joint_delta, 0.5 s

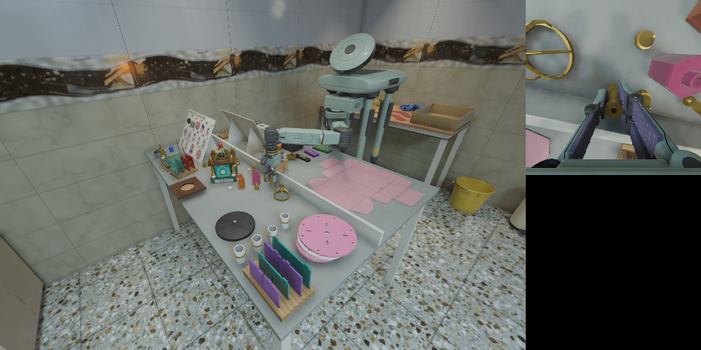R joints -47 99 85 83 82 95 -52, 802 51 45, 0 -1 -100, 26 -97 1, 18. Torso joints 574. Base. Camera 1433 839 663, -51 -70 -51, -79 61 -4

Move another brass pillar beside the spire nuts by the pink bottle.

R499497502503502496499516 B500500500
